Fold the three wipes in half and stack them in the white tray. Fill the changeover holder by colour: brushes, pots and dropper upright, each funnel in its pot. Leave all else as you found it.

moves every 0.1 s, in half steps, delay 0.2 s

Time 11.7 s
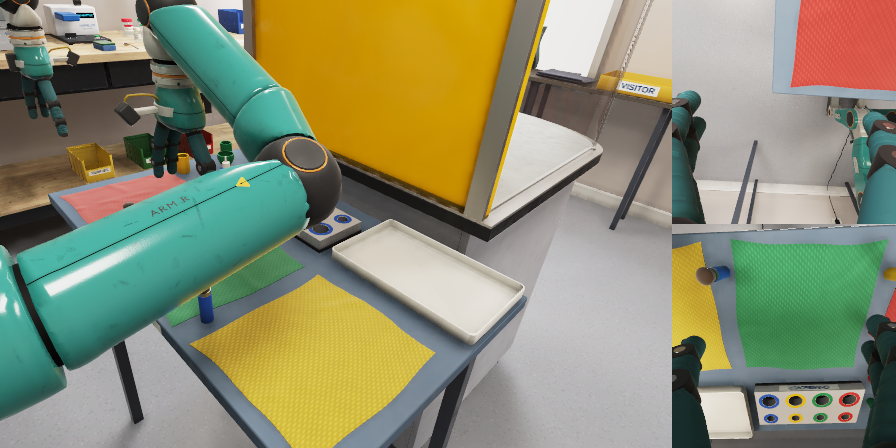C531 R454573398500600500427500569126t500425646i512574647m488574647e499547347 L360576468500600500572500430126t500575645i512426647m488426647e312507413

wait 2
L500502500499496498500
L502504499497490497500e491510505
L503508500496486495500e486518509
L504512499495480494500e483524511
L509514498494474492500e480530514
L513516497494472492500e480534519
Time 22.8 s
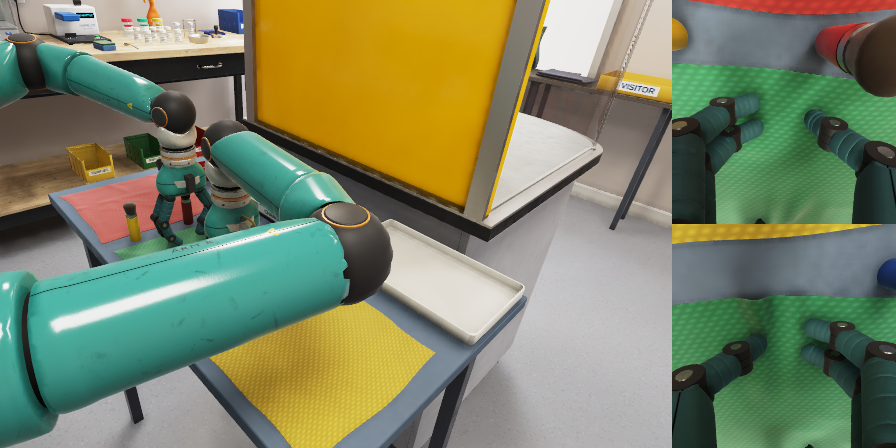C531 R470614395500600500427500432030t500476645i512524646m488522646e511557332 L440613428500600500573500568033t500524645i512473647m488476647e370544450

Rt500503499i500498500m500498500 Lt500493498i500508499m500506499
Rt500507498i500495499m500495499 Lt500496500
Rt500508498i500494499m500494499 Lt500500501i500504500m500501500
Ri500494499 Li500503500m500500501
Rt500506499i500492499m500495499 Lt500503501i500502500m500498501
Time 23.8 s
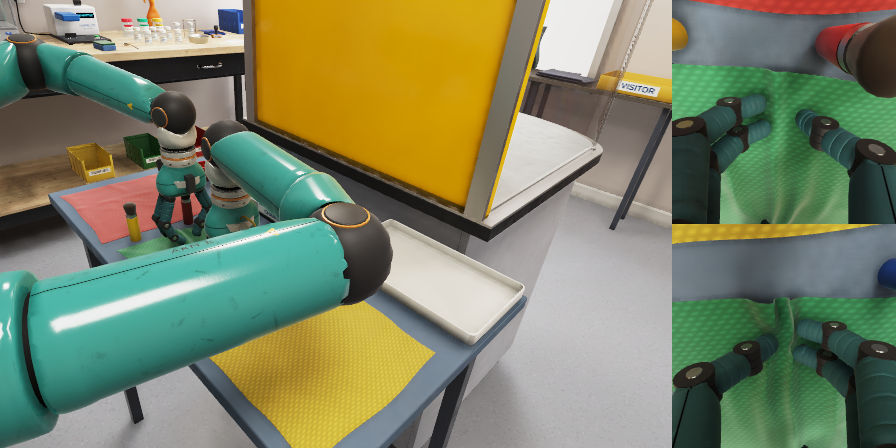C531 R470614395500600500427500432011t500487643i512517645m488514645e511557332 L440613428500600500573500568022t500519645i512478646m488482646e370544450

Rt500500501 Lt500488496i500509497m500509497
Rt500499501i500500501m500500501 Lt500488496i500511497m500509497
Rt500498501i500501501m500501501 Lm500507498
Rt500496501i500502501m500502501 Lt500509504i500500502m500494503
Rt500495502i500502501m500503501 Lt500511504m500491503
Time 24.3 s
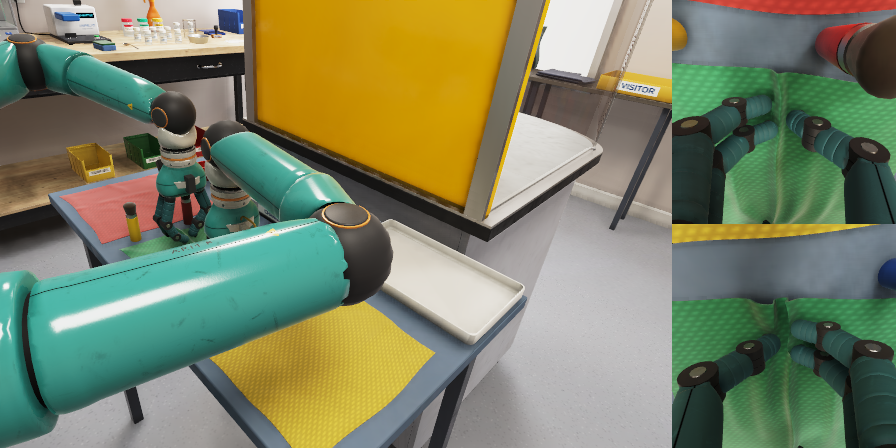C531 R470614395500600500427500432007t500488643i512514645m488513645e512557332 L440614428500600500573500568005t500509642i512484645m488489644e370545450

Rt500499501i500501501m500501501 Lt500508504i500498503m500494503
Rt500503500i500498500m500498500 Lt500504502i500498502m500496502
Rt500506498i500496499m500495499
Rt500507498i500495499 Lt500503501
Rt500508497i500493498m500494498 Lt500501501i500499501m500500501
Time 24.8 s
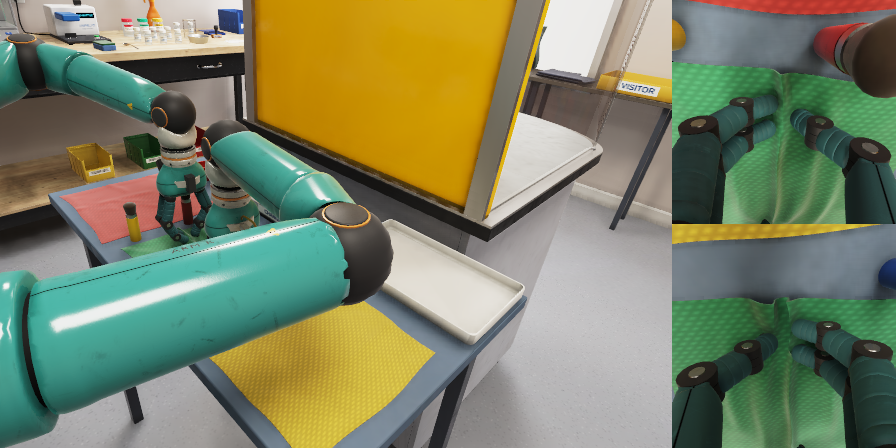C531 R471614395500600500427500432010t500487644i512514646m488513646e512557332 L440613428500600500573500568010t500514645i512487646m488486646e370544450

hold
Rt500507497i500493498m500494498 Lt500498500i500501500m500501500
Rt500506498 Lt500492497i500506498m500506498
Rm500496499 Lt500487494i500510496m500510496
Rt500503499i500497499 Lt500489495i500509497m500509497
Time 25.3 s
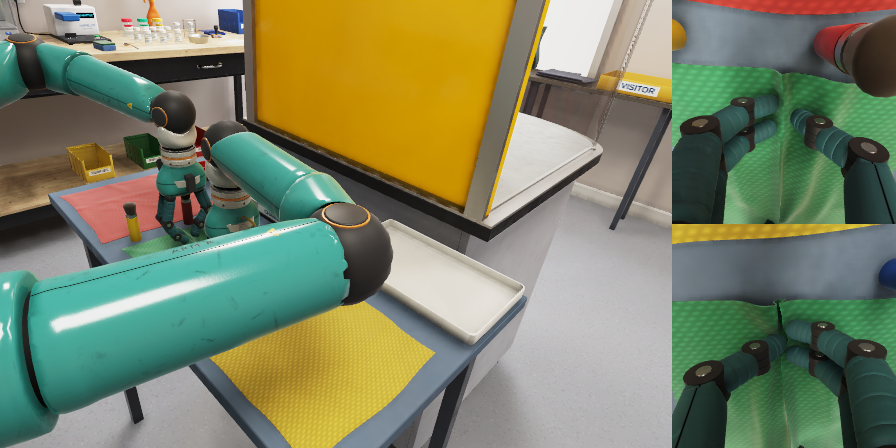C531 R471614395500600500427500432000t500493642i512509645m488508644e512557332 L440613428500600500573500568009t500514646i512488646m488487647e370544450

Rt500501500i500499500m500500501 Lt500495499i500505499m500505499
Ri500498500 Lt500497499
Rt500503499i500497499m500499500 Lt500496499i500504499m500504499
Rt500506498i500495499m500497499 Lt500493497i500506498m500507498
Rt500514493i500488495m500490496 Lt500485492i500512494m500513494
Rt500519489i500484493m500486493 Lt500480488i500516492m500517491
Rt500519489i500484493m500486493 Lm500518491
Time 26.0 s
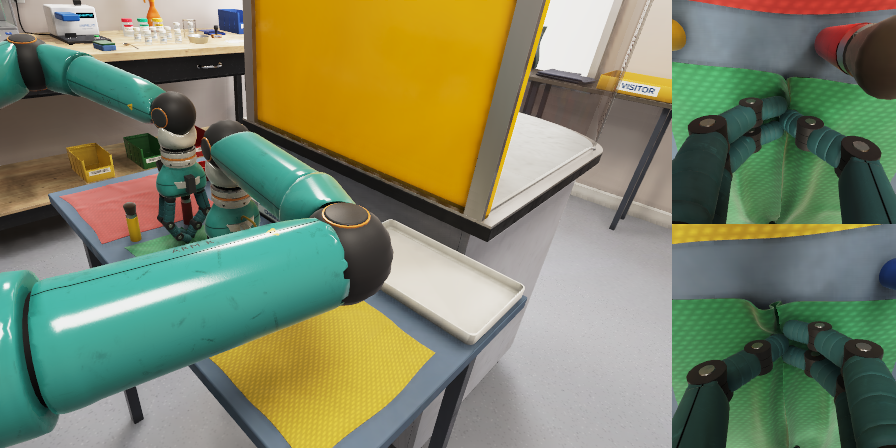C531 R471614395500600500427500432000t500496643i512507645m488504644e511557332 L440613428500600500573500568000t500505643i512495644m488493645e370545450

R500502500m500486493
Ri500488494
Li500515492
Rt500516490 L498504501t500486491
hold
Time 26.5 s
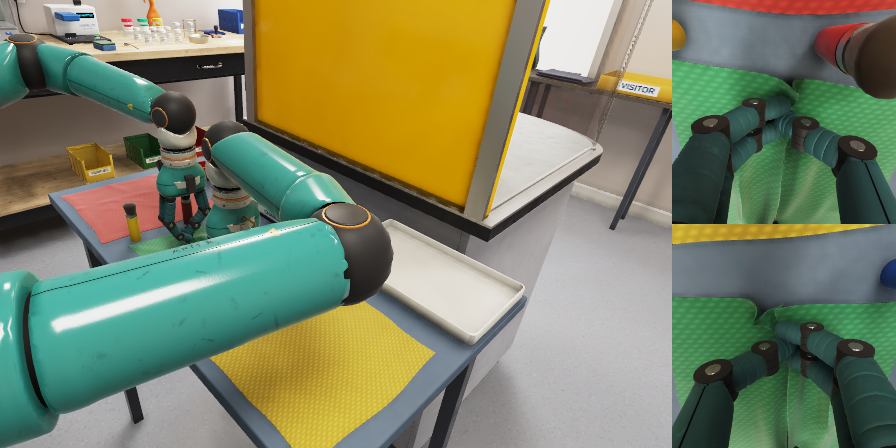C531 R471614395500600500427500432000t500501641i512501643m488501643e512557332 L440613428500600500573500568000t500499640i512499643m488497644e370544450

hold
R500494500i500487494 L500498500
R502488499m500487494 L500490500
R502484499m500487493 L502486499
R502484499m500486493 L502484499t500485491
R502484499t500516490 L502484499
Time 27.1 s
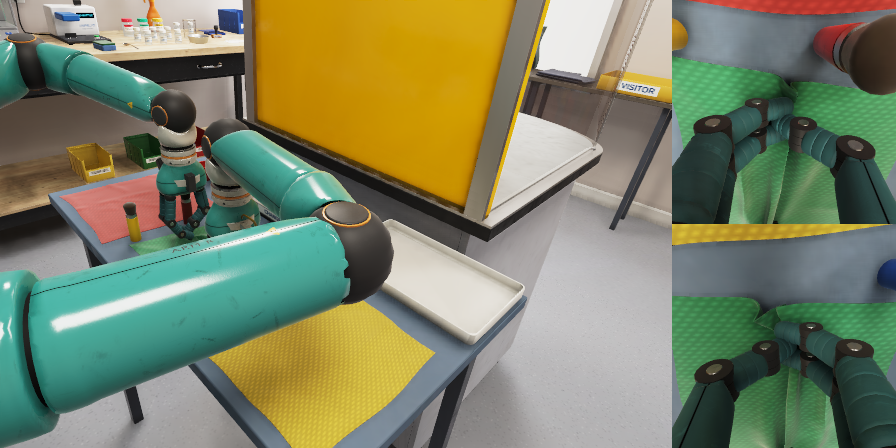C531 R471613395500600500427500432000t500501641i512501643m488501643e512557332 L440612428500600500573500568000t500499640i512499643m488498643e370544450

R502484499 L502484499i500513494
R502482499 L502484499
R503482500i500487493 L502484499i500513493m500514493
R503484500m500486492 L502484499t500485490i500513493
R502486499 L503484500e500486497
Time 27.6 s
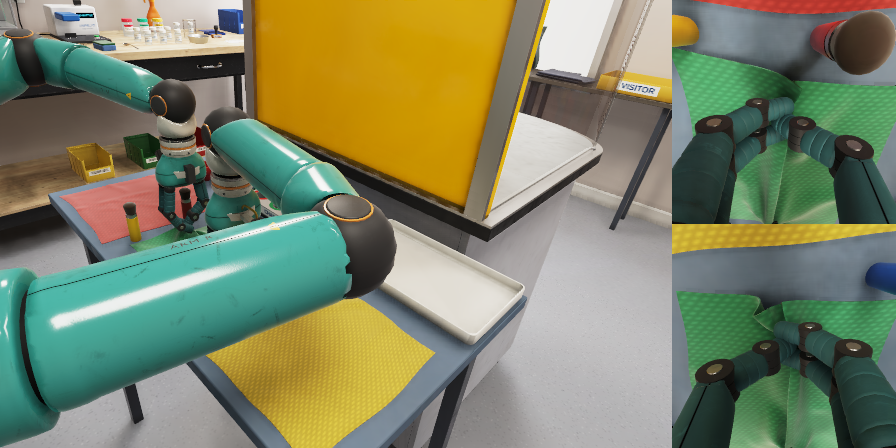C531 R471608394500600500427500432000t500501641i512500643m488501644e512554331 L441608428500600500573500568000t500499641i512500643m488498643e370542450

Rt500517489 Li500513493
hold
Lt500485491
hold
Lt500486491
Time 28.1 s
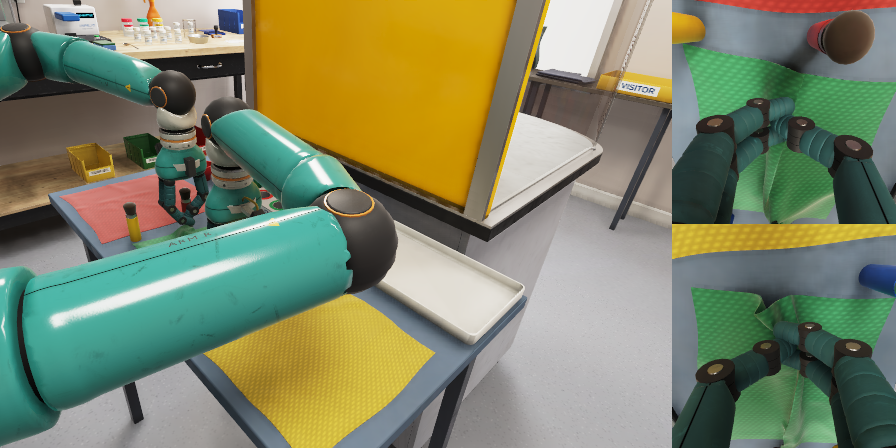C531 R472606394500600500427500432000t500502641i512500643m488501644e512553331 L441605428500600500573500568000t500498640i512500643m488500643e370540450

L500500500t500492495i500508496m500507496
L501500502500502500500t500504502i500498501m500498501
Lt500517504i500486503m500486503
L501500502500502500500t500514504i500489503m500489503
L503500503500502500500t500520504i500484503m500484503
L503500503500504500500t500509503i500493502m500493502
Lt500511501i500490500m500490501
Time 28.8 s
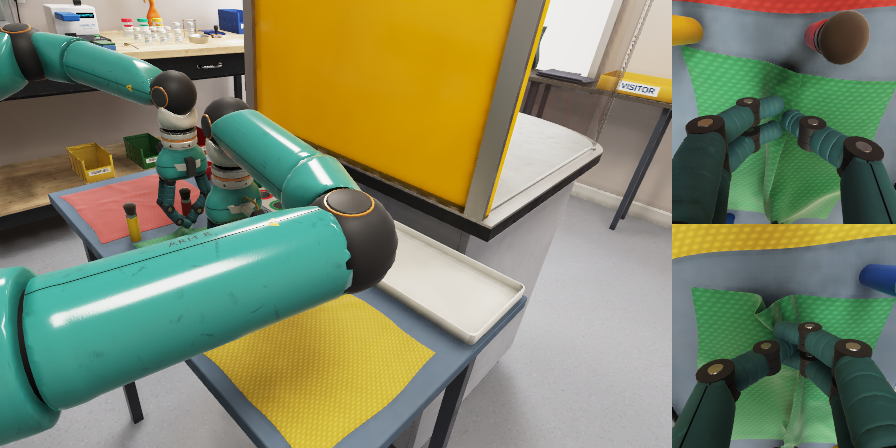C531 R472606394500600500427500432000t500502641i512500643m488501644e512553331 L441605428500600500574500567007t500512644i512488647m488488646e371540450

L501500502500502500500t500505500i500495499m500495500
Lt500508500i500492500m500492500
L501500502500502500500t500503500i500497500m500497500
Lt500506500i500493500m500494500
L501500502500502500500i500496500
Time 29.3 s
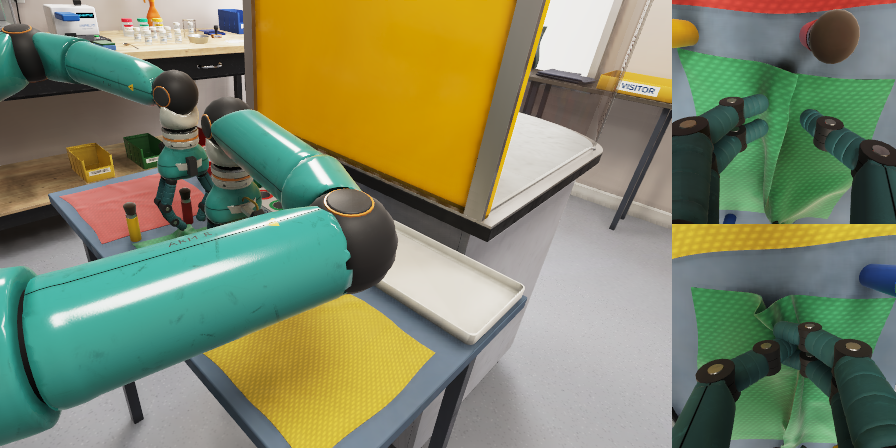C531 R472606394500600500427500432000t500502641i512500643m488501644e512553331 L442605429500600500576500565027t500523645i512478647m488478647e371540450

L501500502500504500500t500507500i500493500m500493500
Lt500503501i500497500m500496500
L501500502500502500500t500507501i500493500m500493500
Lt500503500i500496500m500496500
L501500502500502500500t500507500i500492500m500493500
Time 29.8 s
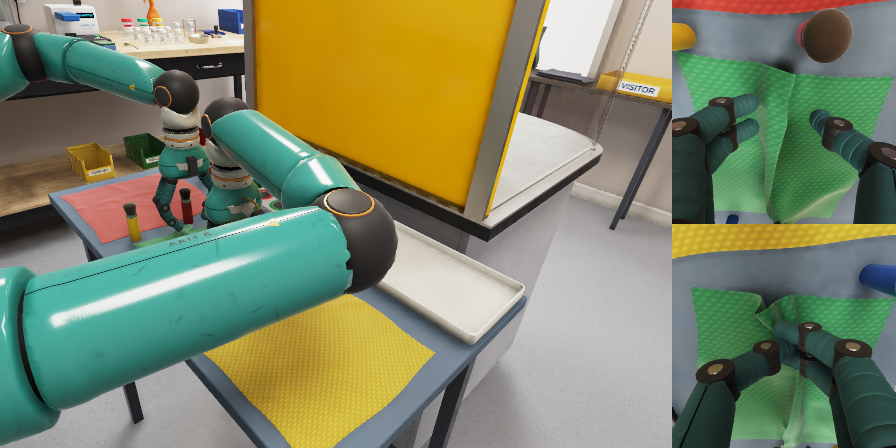C531 R472606394500600500427500432000t500502641i512500643m488501644e512553331 L442605429500600500577500563043t500531646i512471647m488470647e371541450

Lt500502500i500497500m500497500
L500500500500502500500t500507500i500493500m500493500
L500500500500504500500t500503500i500497500m500497500
Lt500508500i500492500m500492500
L500502500
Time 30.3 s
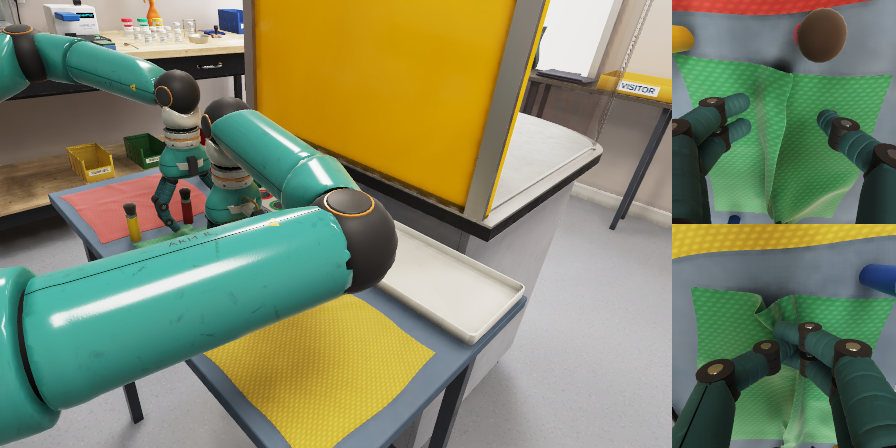C531 R472606394500600500427500432000t500502641i512500643m488501644e512553331 L442605429500600500579500561058t500538646i512463647m488463647e371541450

L500506500
L500512500
L500520500
L498524501
L498524501
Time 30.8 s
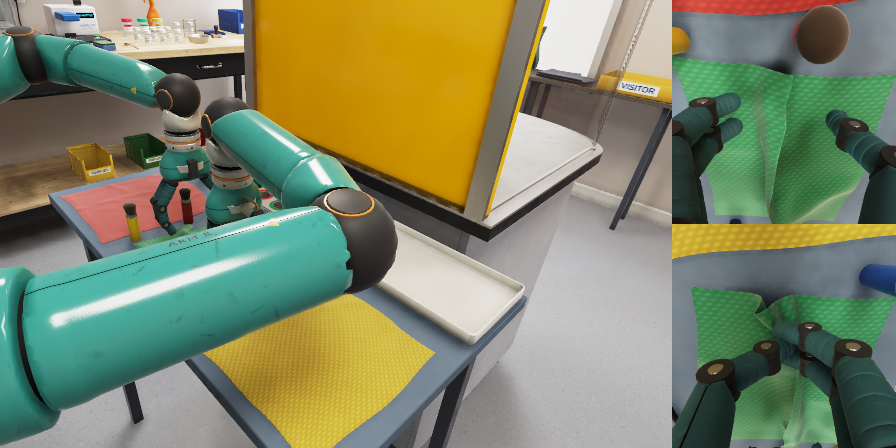C531 R472606394500600500427500432000t500502641i512500643m488501644e512553331 L442607429500600500579500561069t500544646i512457647m488457647e371541450

L500522500
L500516497
L500510500
L500508500
L500508500
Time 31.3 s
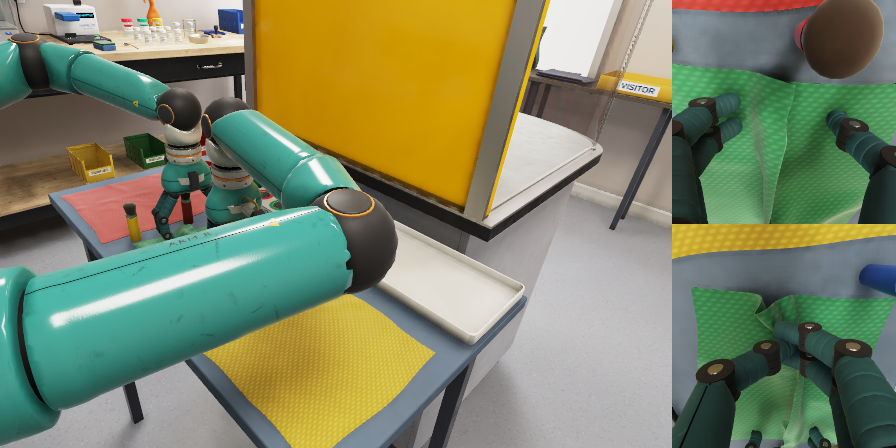C531 R472606394500600500427500432000t500502641i512500643m488501644e512553331 L442613429500600500579500561070t500544646i512457647m488457647e372544450

hold
L500506500
hold
Lt500500499m500500499
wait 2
Lt500497500i500502500m500502500
Lt500491500i500507500m500507500
Lt500486499i500511500m500511500
hold
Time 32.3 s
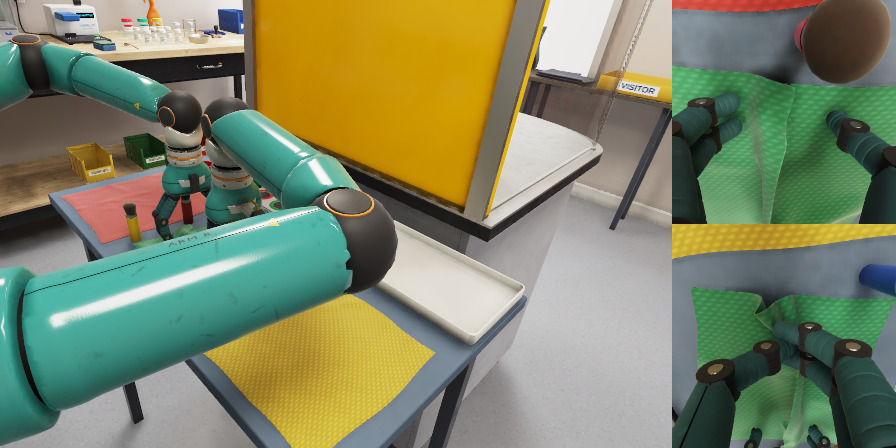C531 R472606394500600500427500432000t500502641i512500643m488501644e512553331 L442613429499600500579501561069t500543645i512457646m488458646e372545450

Lt500487498i500514499m500510499
Lt500493499
Lt500497500i500511499m500504500
Lt500504501i500506500m500498501
Lt500509502i500501500m500494501
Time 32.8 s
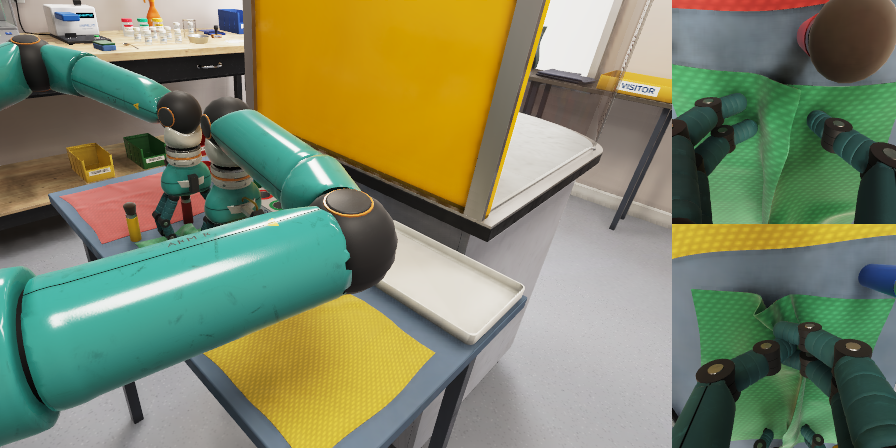C531 R471606394500600500427500432000t500502641i512500643m488501644e512553331 L442613429499600500579501561042t500527644i512464646m488471645e372545450

Lt500510502i500500501m500493501
Lt500509501m500493500
Lt500509501m500493500
Lt500508500m500495500
Lt500506500i500502500m500498500
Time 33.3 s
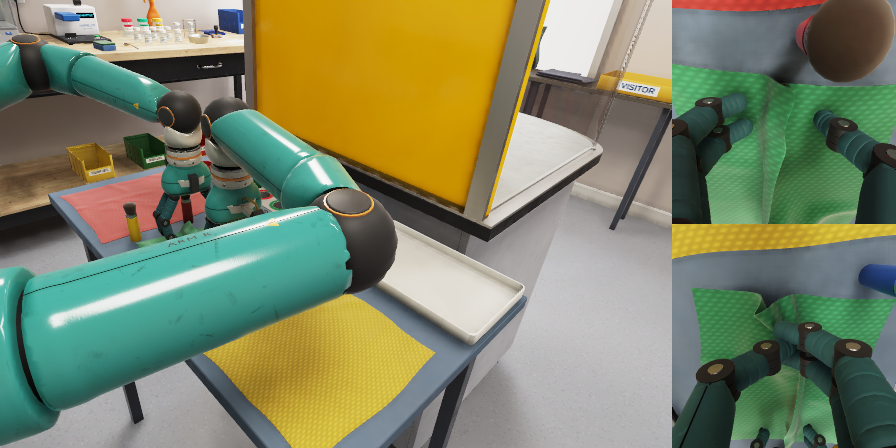C531 R471606394500600500427500432000t500502641i512500643m488501644e512553331 L442613429499600500579500561055t500536645i512462647m488464646e372545450

Lt500498500m500502500
Lt500487498i500508499m500508499
Lt500478496i500515498m500515498
Lt500475493i500520496m500519496
Lt500482495i500520496m500516497
